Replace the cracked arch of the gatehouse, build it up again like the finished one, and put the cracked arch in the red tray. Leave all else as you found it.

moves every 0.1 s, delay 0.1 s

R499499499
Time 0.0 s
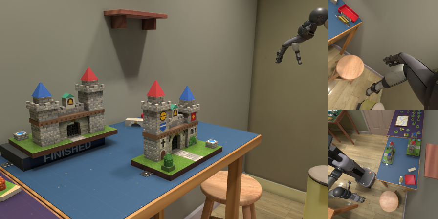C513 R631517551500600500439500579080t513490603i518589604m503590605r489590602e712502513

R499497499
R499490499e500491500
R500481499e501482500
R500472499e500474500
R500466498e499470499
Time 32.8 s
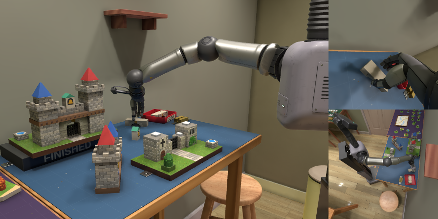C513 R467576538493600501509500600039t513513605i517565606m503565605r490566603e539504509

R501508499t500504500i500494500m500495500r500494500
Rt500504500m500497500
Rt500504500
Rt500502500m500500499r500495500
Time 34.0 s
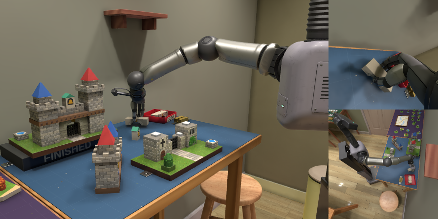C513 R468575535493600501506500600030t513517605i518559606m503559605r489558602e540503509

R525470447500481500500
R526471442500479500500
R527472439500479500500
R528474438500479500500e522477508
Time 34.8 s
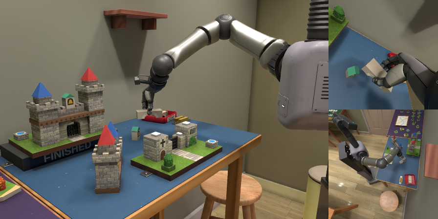C513 R485558497493600497461500592030t513517604i518559606m503559605r489558602e555482515

R528475438500478499500
R528476438500478500500
R528478438500478500500
R529483437500478499500
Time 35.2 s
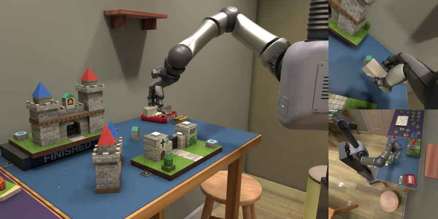C513 R494550478493600496440499580030t513517604i518559606m503559605r489558602e557476512

R528490437500478499500
R525504443499481499500
R520516453499484500500
R514523469499489500500
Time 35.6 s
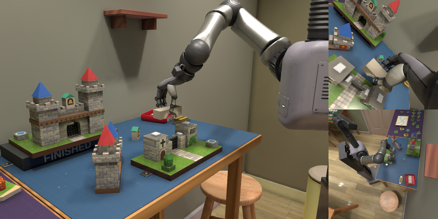C513 R502550460495600495424500565030t513517604i518559606m503559605r489558602e555472506

R508522483
R504516492
hold
hold
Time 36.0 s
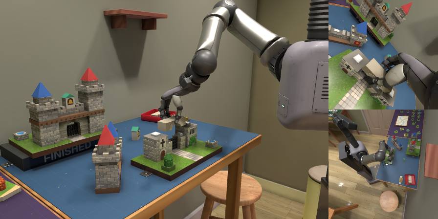C513 R504556455495600494421500561030t513517604i518559606m503559605r489558602e551474503

hold
hold
R501503500500499500500e498505503
R501507501500498501500
R501513501
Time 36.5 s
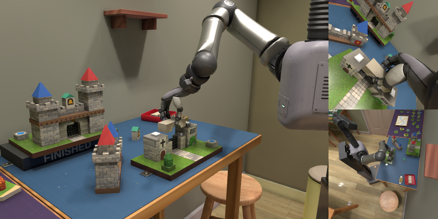C513 R504556455495600494421500561030t513517604i518559606m503559605r489558602e551474504

R501517501
R501517499
R500514499
R500511499
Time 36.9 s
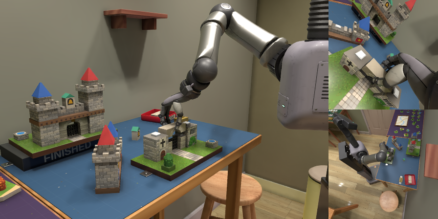C513 R504561456495600494420499559030t513517604i518559606m503559605r489558602e548477504

R500508499
hold
Rt499509498m500498499r500499500
hold
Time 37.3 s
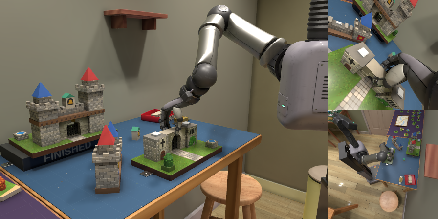C513 R504564456495600494420499559030t513517604i518559606m503559605r489558602e547478503

hold
R500500499501500499500t500505500i500497500m500499500r500499500
Rt501500500i500501500m500500501r500499500
Rt500499500i500502500m500502500r500501500
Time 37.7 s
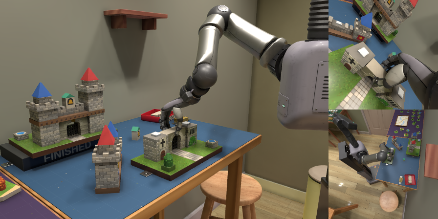C513 R504564456495600494420499559030t513516604i518559606m503559605r489558603e547478503

R500500499501500500500t500497500i500503500m500503500r500503500
Rt500496500i500504500m500504500r500505500
Rt500493500i500509500m500508500r500510500
Rt500496500
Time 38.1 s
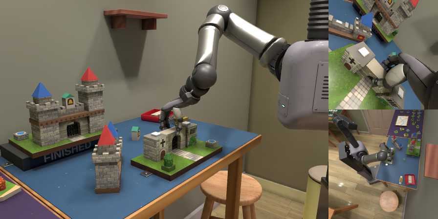C513 R504564456495600495420499559038t513513604i518563606m503563605r489562603e546478502

Ri500504499
R501498499m500502500
R501493499
R500487499t500497500i500504500m500504500r500504500
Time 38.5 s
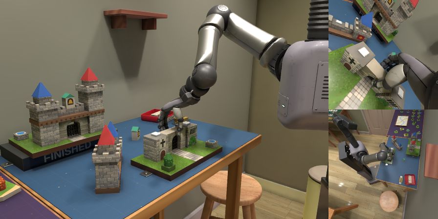C513 R504564456495600495420499559046t513509604i518569605m503568605r489569603e546478502

R497481496500498500500t500489500i500512500m500512500r500512500
R492478492500495500500
R482476483501489499500
R472476475501484499500
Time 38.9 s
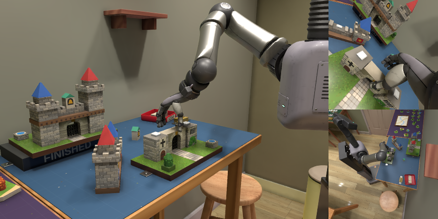C513 R502558455495600495418499557066t513500605i518579605m503579605r489579603e549475503

R465477469501480499500
R462478466501478499500
R461480465501477500500
R460481464501477500500
